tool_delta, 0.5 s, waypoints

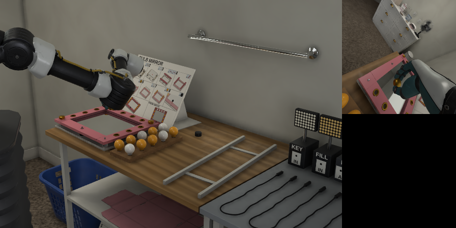R -251 613 1818, 0 99 16, -91 -7 40, 19, tips 14 28 125, 24 61 125, 6 63 125, -11 43 56, -22 42 51. Base. Camera 779, 0 34 94, 100 1 0

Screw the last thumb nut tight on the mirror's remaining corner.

R567500578495503468485t501513497i499498499m499491497r500500500l501499501 B500500500
